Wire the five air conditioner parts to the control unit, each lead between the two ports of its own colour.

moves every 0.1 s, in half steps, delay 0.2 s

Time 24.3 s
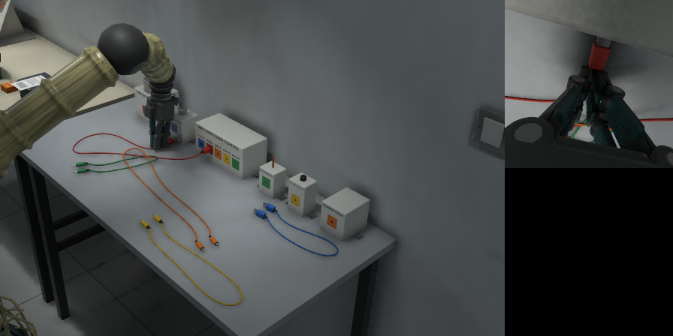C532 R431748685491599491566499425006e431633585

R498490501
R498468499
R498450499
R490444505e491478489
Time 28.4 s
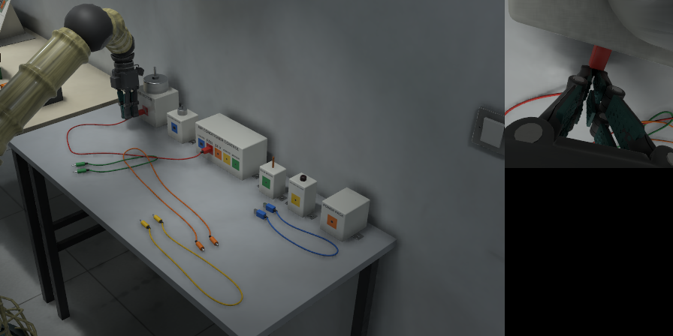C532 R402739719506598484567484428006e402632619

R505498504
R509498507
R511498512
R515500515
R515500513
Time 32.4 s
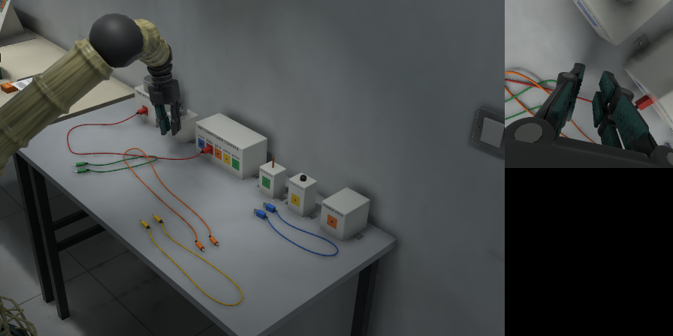C532 R445730675513599493597486480023e432624567

R579498419500468500500e533518407
R579498419500468500500e528520408
R579498419500468500500e526526408
R579498419499468502500e524528409
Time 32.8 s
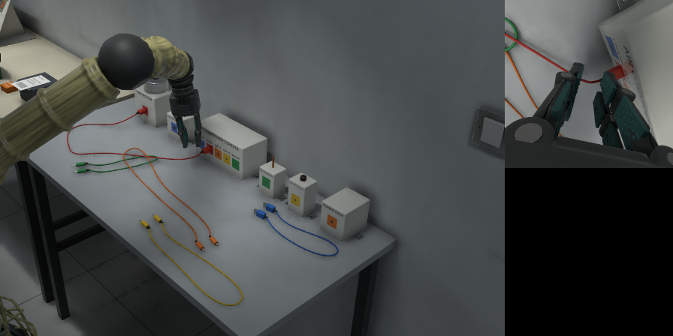C532 R463730656513599496599487505026e439629546

R579498419499468502503e518528414
R579498419500468500500e515532417
R581498419500468500500e513534418
R581500419499468502500e511534424
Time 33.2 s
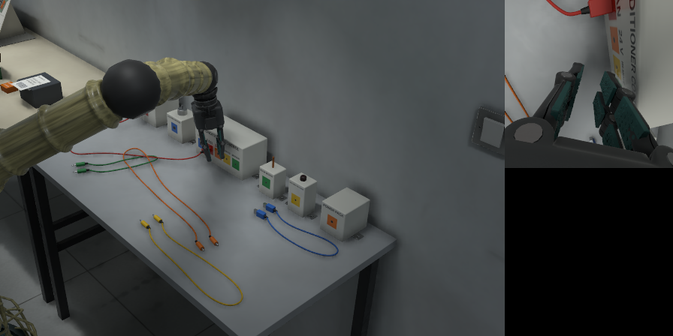C532 R481730638513599500595488529029e444635526

R581500419498468499500e508534429
R579498419498468499500e505536433
R579496419500468500500e504536437
R579498421500468500503e503534445
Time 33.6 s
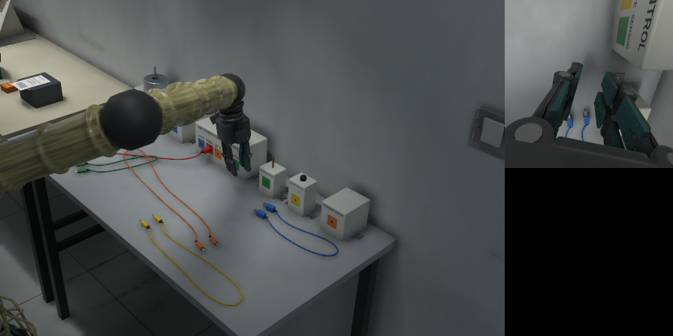C532 R499730619512599503585488551029e446643510

R576502422499468502500e503534453
R564512435498474501500e503530468
R547526453498480499500e504526478
R526530474499488498500e503518488
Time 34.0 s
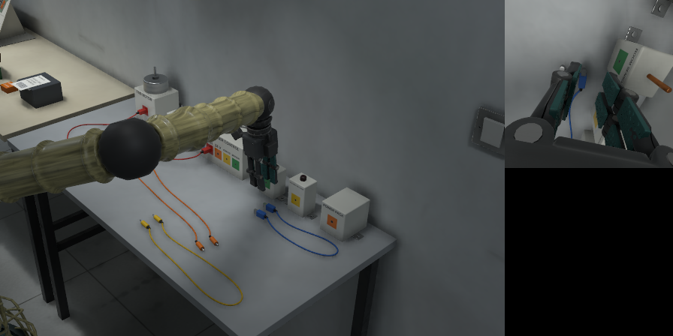C532 R516730601509599506571489570032e447651499

R509526490e504514495
R501518498e502508499
R500508500500500500500
hold
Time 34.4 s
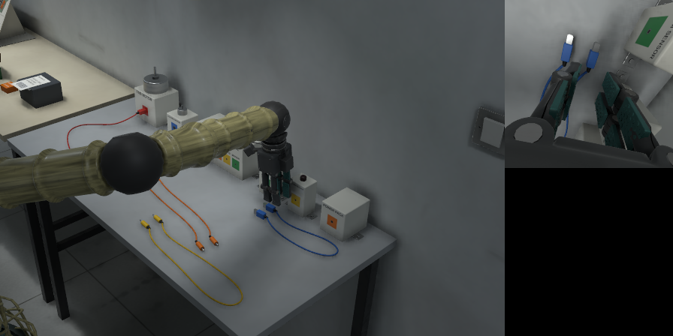C532 R522737596510599506565490575032e448654498

R498498501
hold
hold
hold
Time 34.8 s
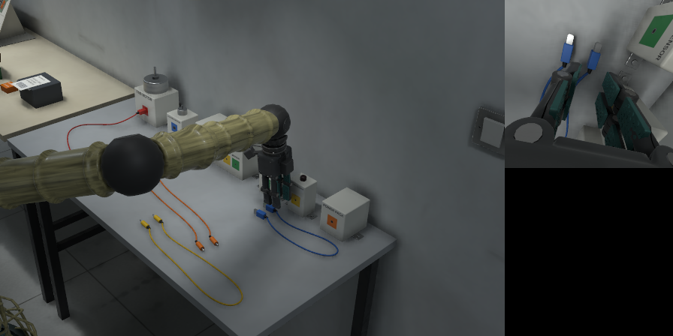C532 R522737596509599506565490575032e448654498

R499498502
hold
R498498501
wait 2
R501500498504500495497
R499504496505500489491
R499508487509502482500
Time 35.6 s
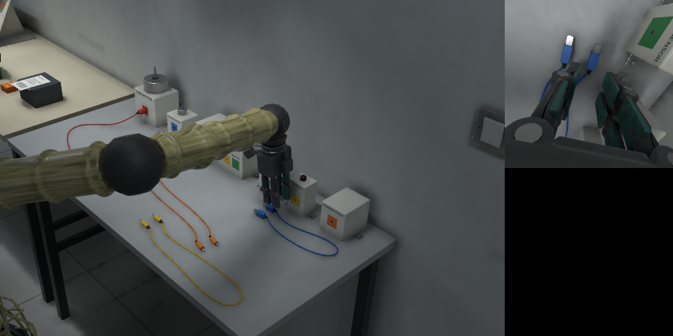C532 R522737596510599506565489575031e447654497

R500514485513504475491
R502518486516504473500
R503522490515502477500
R505526497509502484500
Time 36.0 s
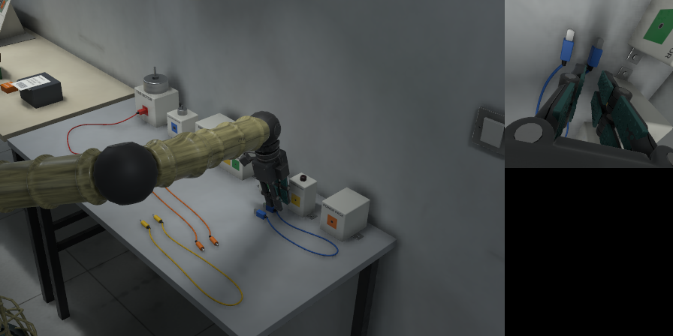C532 R522740594525596513564473572013e444656486

R508524502505500491500
R507520504
R503512503e505512504
R501506502
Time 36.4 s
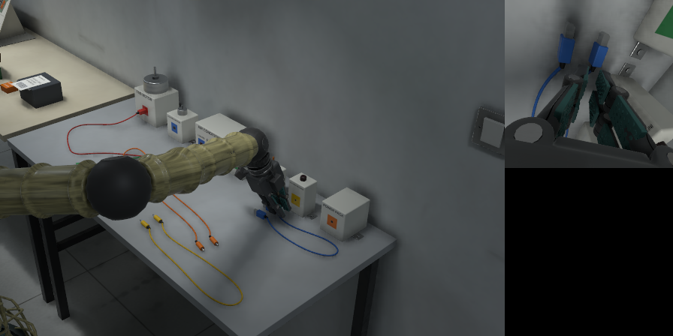C532 R524745593535592519561462570013e444658484

R501506502
hold
hold
R500502500500500500493
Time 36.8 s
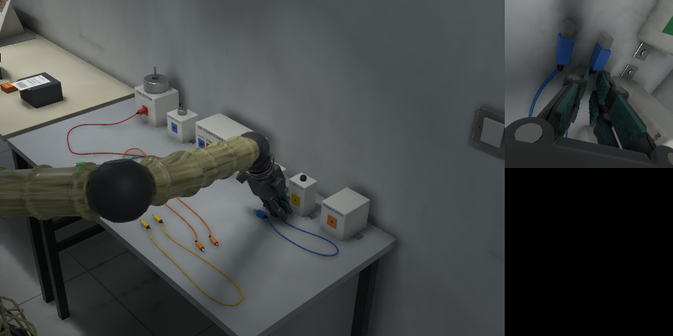C532 R524747593535592519561462570013e444660484

hold
hold
hold
hold
